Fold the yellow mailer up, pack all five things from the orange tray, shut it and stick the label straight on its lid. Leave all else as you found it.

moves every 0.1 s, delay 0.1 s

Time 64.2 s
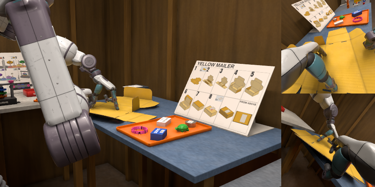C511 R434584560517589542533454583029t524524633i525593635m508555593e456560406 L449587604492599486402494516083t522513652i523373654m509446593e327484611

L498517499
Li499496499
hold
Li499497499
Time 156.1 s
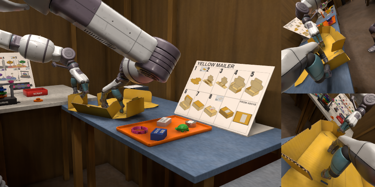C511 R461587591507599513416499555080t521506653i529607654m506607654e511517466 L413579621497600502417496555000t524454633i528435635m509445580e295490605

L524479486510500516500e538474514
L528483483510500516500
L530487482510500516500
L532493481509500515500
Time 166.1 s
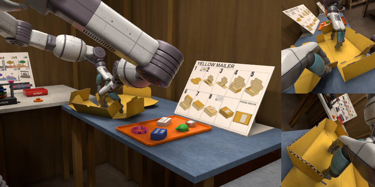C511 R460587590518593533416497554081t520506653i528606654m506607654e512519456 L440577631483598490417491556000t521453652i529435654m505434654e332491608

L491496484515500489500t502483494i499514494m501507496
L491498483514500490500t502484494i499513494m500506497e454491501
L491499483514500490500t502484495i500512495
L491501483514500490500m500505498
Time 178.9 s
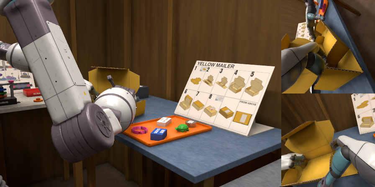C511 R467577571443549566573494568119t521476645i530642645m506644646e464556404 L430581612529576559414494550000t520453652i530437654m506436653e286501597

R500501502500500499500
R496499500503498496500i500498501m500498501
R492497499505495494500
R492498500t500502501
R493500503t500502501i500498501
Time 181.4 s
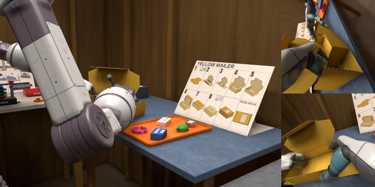C511 R467577571443550565573496568111t521499654i532624654m505637650e463556405 L430581612529576559414494550000t520454652i530437654m506437653e286501598

Ri498496502
Rt500514502i498492502m501482503
Rt500508501i498495501m501485503
Rt500503501i498499500m501486503
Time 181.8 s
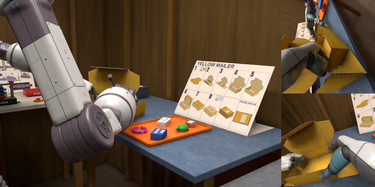C511 R467577571443550565574496568105t522501655i531617657m505635652e463556405 L430581612529576559414494550000t520454652i530437654m506437653e286501597

Rt500499500i498505499m501488502
Rt499497500i499507499m501489503
Rt500496499i499508498m501490502 L499508504
Rt500497499i499508498 L499505504t504475490i498517492m501507497
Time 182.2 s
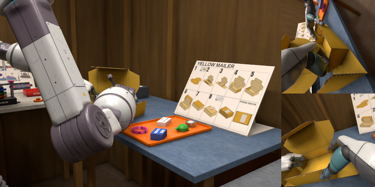C511 R467577571443550566574496567106t522498655i531615657m505634652e463556405 L430581612529576559414494550000t520454652i530437654m506437653e286501597

R497505504t500497499i498508498m501490502 L500504503t501491498i499506498m500502499
Lt500501500i501500500m500500499
Rt500498500i497507499 Li503500500m500499500
Lt501500500i501499500
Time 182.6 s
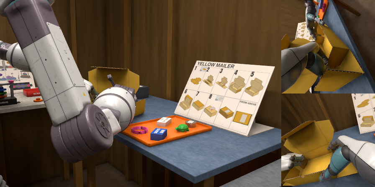C511 R467577572443550565574495568112t521494654i532619656m504635652e463556405 L430581613528576558414494550000t520456653i530435655m506436653e286500598

Lt501500499m500499500
Rt500502500 Lt501502500i501497500m500497500
Rt500506501i497502499m502489502 Lt501506499i501489500m500490500
Rt500509502i497500500m502488503 Lt501511500i500484499m500487501
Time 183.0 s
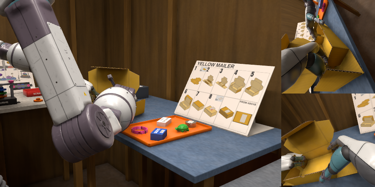C511 R467577572443550565573496568114t521493654i532620657m504634652e463556405 L430581613528576558414493550003t520458653i530433655m506434653e286500598

Rt500506501m502489502 Lt501512501i499485500m500486502
Rt500502501i497503499 Lt501511501i499488500m500487501
Rt500498500i497504499m502491502 Lt500506501
Rt500497499i497505498 Lm500495500
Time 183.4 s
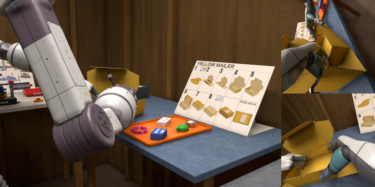C511 R467577572442550565573496568108t521497655i532618657m504633653e464556405 L430581613528576558414493550033t521470653i530416654m506417654e286500598

hold
Rt500501500i497504498 Lt500499500
Rt500501500i497505498
Rt500501500 Lt500498500
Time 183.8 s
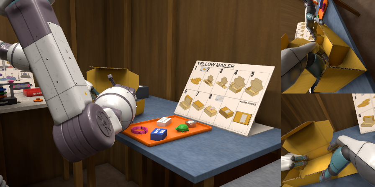C511 R467577572442550565573496568110t521495654i532616657m504632654e464556405 L430581613528576558414493550037t521472653i530414654m506414654e286500598

Rt500499500i498508498m501492501
hold
Rt500499500m501493501
hold
Ri497507498 L500501500
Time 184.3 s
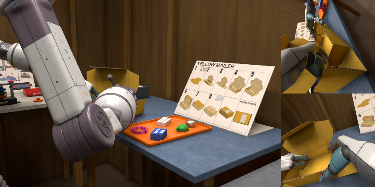C511 R467577572442550565573496568112t521493654i532618657m504633653e464556405 L430581613528576558414493550036t521470654i530414654m506414654e286500598

Rt500499500 L499500499
hold
hold
Rt501503500i497505498m502491501 L500501501
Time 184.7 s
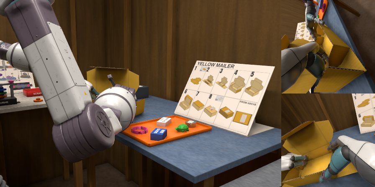C511 R467577572442550565573495568115t521491653i532619657m504633653e464556405 L429581612528576558414493550036t521470654i530414654m506414654e286500598

Rt501507502i497502499m502490502
Rt501508502m501489502
Rt500504501i497504499m501490502 L497493496
L492478487
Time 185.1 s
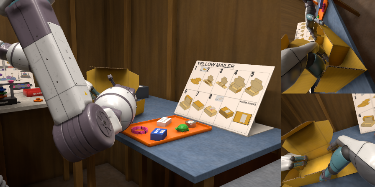C511 R467577572442550565573496568108t521496654i532615658m505632653e464556405 L430581613528576558414493550036t521470654i530414654m506414654e286500598

Rt500503500i498506498 L490471486499498501500t500503500i500497500m500497500
Rt500502500 L492480494496496502500t500507500i500494500m500493500
Rt500499500i498506498m501491501 L495491503493494503500t500510500i500491500m500490500
Rt500498500i498507498m502492501 L497495507492494504500t500511500i500489500m500489500
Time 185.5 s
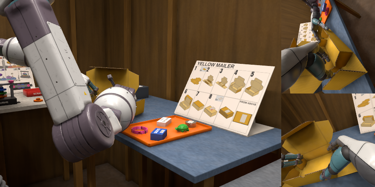C511 R466577572442550565573496568106t521498655i532616657m504632654e464556405 L426572608525578557412493548041t521473654i530411654m506411654e281497598

Rt500497499i498508498 L496494507492494504500t500511500i500489500m500489500
L494493506492495502500t500512500i500489500m500489500
Rt500498499i498507498 L493493506491496501500t500512500i500489500m500489500
Rm501493501 L493493505491497501500t500512500i500489500m500489500
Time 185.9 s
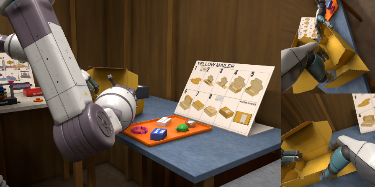C511 R467577572442550565573496568110t521495654i532618656m505632653e464556405 L423569610517585550409494541067t521486654i530398655m506397654e281493599

Rm501493501 L493491506490497500500t500512500i500489500m500489500
L492491505489498498500t500512500i500489500m500489500
Ri497507499 L491491505488500496500t501513499i500490500m500490500
L490491506488501494500t501511499
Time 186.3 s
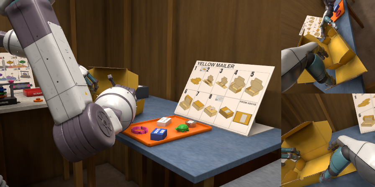C511 R466577572442550565573496568112t521493653i532619656m505632653e464556405 L420565612517592535407502537100t521502654i530382655m506382654e277486600

Rt501500500 L490490508487501493500t501508499
L490490509487501492500t500502500
L490490511487501490500t500497500
L489492511486501489500t500496501e484506490
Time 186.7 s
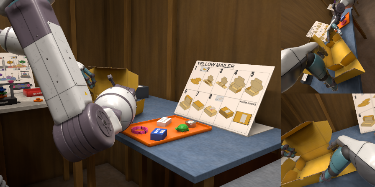C511 R467577572442550565573496568114t521492653i532620657m505633653e464556405 L416561614526595520409517537114t522512653i530377655m506377654e272483598

L489492512487500489500
L489493512490500490500t498498500
L491496509493500493500t499500500
L496499504
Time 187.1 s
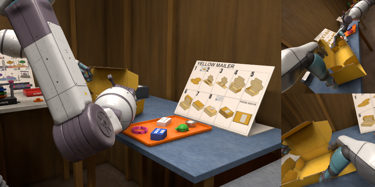C511 R466577572442550565573496568114t521492653i532620657m505633653e464556405 L411557618541591502414539532109t521507654i530377655m506377654e265488593

Lt501500500
hold
hold
R500504502 L495512501496506497500t500499500i500503500m500503500
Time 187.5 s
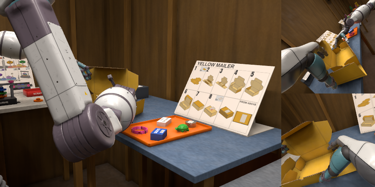C511 R467577572442550565573496568114t521492653i532620657m505633653e464556405 L411556619543590500414540531109t521507654i530377655m506377654e265488593

R501505503 L490522502492511494500t500496500i500505500m500505500
L488528503490513492500i500505500m500505500
R500505503 L490526503491513492500t500496500i500504500m500504500e517528496
L494527500491513492500t500499500i500499500m500501500
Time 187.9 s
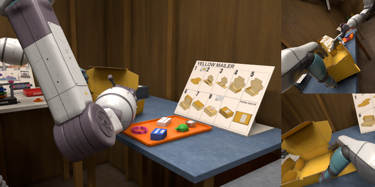C511 R467577572442550565573495568114t522492653i532620657m505633653e464556406 L408563619549586487422550538101t521503654i530382655m506381654e268498590

L500526499491513492500t500492501i500506501m500503500
L505527496490513493500t500500499i500501500m500501500e537539496
Re505498501 L508524495491512494500t500499500m500501500e539539494
L514516491494508496500t500489500i500506500m500505500e530530493
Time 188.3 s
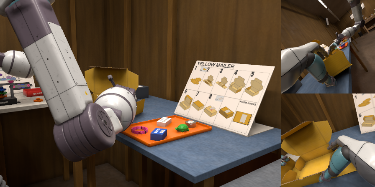C511 R467577573442549565573495568114t522492653i532620657m505633653e464556406 L408574617554575463439566544093t521499654i530386655m506384654e284516588

L520503490t500501500i500499500m500499500e518515496
R500501501500500500500 L499500503500500500500m500499500
Lt500507499
hold
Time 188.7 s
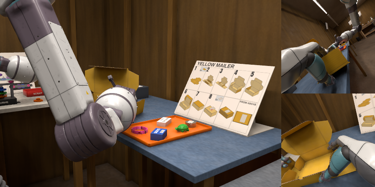C511 R467578573443549565573494568115t522492653i532621656m505633653e465556406 L408575616555574461441567545092t521498654i530386655m506385654e284516588

hold
hold
R500504500 L503500496504501505500t500501500i500499500m500499500
R500506500 L507501491507501511500i500498500m500498500
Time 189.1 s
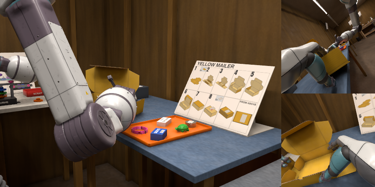C511 R467577573443550566573494568115t522492653i532621656m504632653e464556406 L408576617554575461440566545096t521501653i530384655m506384654e284515589

L511503490508502512500t500505500i500495500m500495500
L513505490506502509500t500508500i500492500m500492500
L516505491t500509499i500491499m500491500
L517502492501500501500
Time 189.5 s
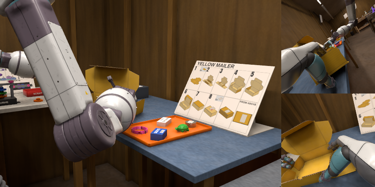C511 R467578573443549566573493568115t522492653i532621656m505632653e464556405 L412577613542585468433553552106t521506653i530379655m506379654e285512591

L515497493t500502500e506499503
L512489496499499498500t500501500e502497503
L510486497498499497500
L509487496497499496500
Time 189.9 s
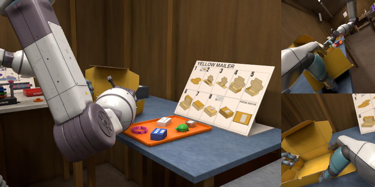C511 R467578573443549566573493568115t522492653i532621656m505632653e464556405 L418575610542585468433553552118t521512652i530373654m506373654e288512592

L510487495498499496500
L510490494499500495500t500498501
L511491494499501495500
L511494494498500495500t500497501
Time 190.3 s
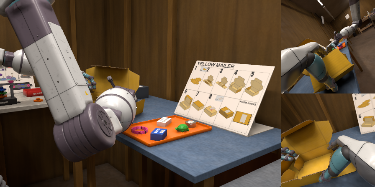C511 R467578573443549566573493568115t522492653i532621656m505632653e464556405 L422569608547582467436558550119t521513652i530373654m506373654e288513592

L511496494499500495500
L509498495499500495500t500497501
L507497497499500496500
L506499498498500497500
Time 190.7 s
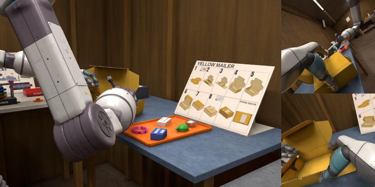C511 R467578573443549566573493568115t522492653i532621656m505632653e464556405 L427567605553577465440563549118t522512652i530373654m506373654e289516590

L504500498
Lt499497501
hold
hold
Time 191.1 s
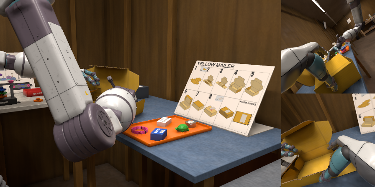C511 R467578573443549566573493568115t522492653i532621656m505632653e464556405 L428566604554576464441565549118t522512653i530373654m506373654e290517590

L501503502t500499500i500504500m500504500e502498502
L501504504t500495501i500505501m500502500
L501504505t500494502i500505502
L500503504500499500500t499491502i500505501m500503500
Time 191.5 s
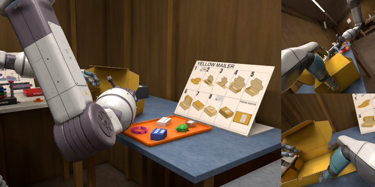C511 R467578573443549566573493568115t522492653i532621656m505632653e464556405 L428567605554576464441565549113t522510653i530377655m506376654e291516591

L499503503i500505500
L498504502
L499504502i500501500
L499504503500499499500t499496500i500501500m500502500
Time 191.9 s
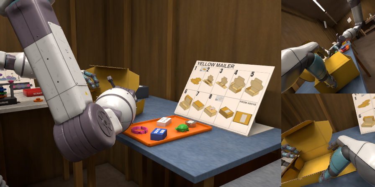C511 R467578573443549566573493568115t522492653i532621656m505632653e464556405 L427568606554576465441565548104t522505654i530382655m506378654e290517590

L499504503
L498505502
L498504502500499500500t499497500i500502500m500502500
L498504502t500496500
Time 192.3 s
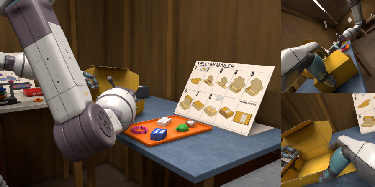C511 R467578573443549566573493568115t522492653i532621656m505632653e464556405 L426570607555576466441565548100t522502654i530383655m506380654e289517589

Li500502500m500502500
L501502501500499500500t500495500i500503500m500502500
L503502501500496504500t500494501i500504500m500503500
L503503501501492508500t500493501i500504500m500503500
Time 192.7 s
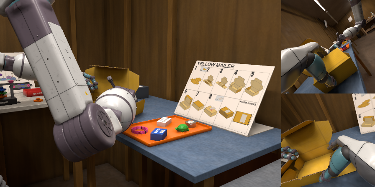C511 R467578573443549566573493568115t522492653i532621656m505632653e464556405 L426571608555576466440565547096t522500654i530386655m506382654e289518589

L504503501503491510500t500492501i500504500m500504500
L504504501504491510500t500492500i500504500
L503504500505493510500t500492500i500504500m500503500e494481509
L502503499508496510500t500491500i500505500m500504500
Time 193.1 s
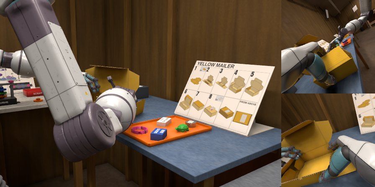C511 R467578573443549566573493568115t522492653i532621656m505632653e464556405 L427573609546586477424552540084t522493654i530392655m506386654e285510592

L502503499509498510500t500491500i500506500m500505500
L501504499508499509500t500490500i500507500m500506500
L501502499505499505500t500488499i500507499m500506500
Lt500487498i500508499m500507499
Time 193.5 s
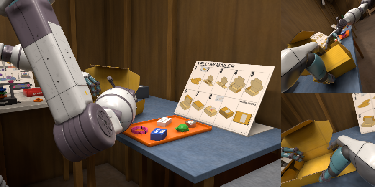C511 R467578573443549566573493568115t522492653i532621656m505632653e464556405 L427574609535593488418537543073t522488654i530397655m506391654e285504596

R499504501 Lt501485498i500508499m500507499
Lt501482498i500510499m500508499
Lt501480498i500511499m500508500
Lt501478497i500511499m500507500
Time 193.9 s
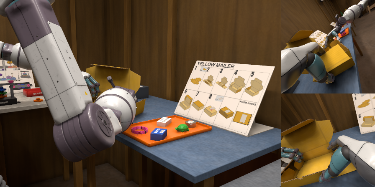C511 R467578573444549566573493568115t522492653i532621656m505633653e464556405 L426574609534594490416535543063t522485653i530403654m506400653e285503596

Rt500498500i498506498m501494502 Lt500477497i500511499m500506500
Rt500500501i498504499m502492502 Lt500476496i500511499m500505499
L502500498499504498500t500487499i500506500m500501500
L503498495499510495500t500501500i500499500m500497500
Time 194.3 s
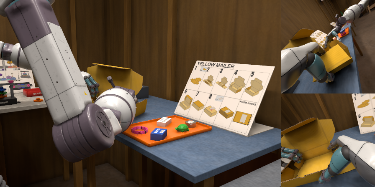C511 R467578573444550566574493567118t521490653i532622656m504635653e464556405 L426574609533594490416534543052t522481653i530407654m506408653e285503596

Rt500505501i497501499m502490502 L503496494497513492500t500502500i500499500
Rt500508502i497499500m501488502 L500497497493511491500t500501500i500498500m500496500
Rt500510502i497497500 L497497500491508491500m500497500e507515495
Rt500507501i497499500 L496498501491507491500t500498500i500499500
